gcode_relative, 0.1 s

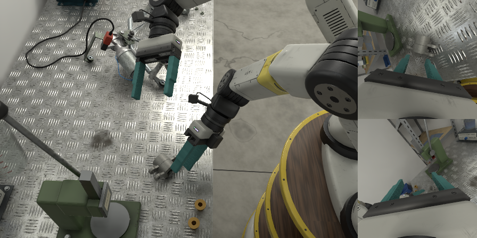R 654 -90 248, 8 93 -36, 85 -25 -46, 90. L 575 4 55, 49 46 -74, -54 -51 -67, 50. Camera 544 435 848, 5 -60 -80, -100 -7 -2

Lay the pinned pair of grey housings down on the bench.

T2 G91 G1 X-11.6 Y-3.5 Z15.7 A0.5 B-0.8 C0.2 S50.0
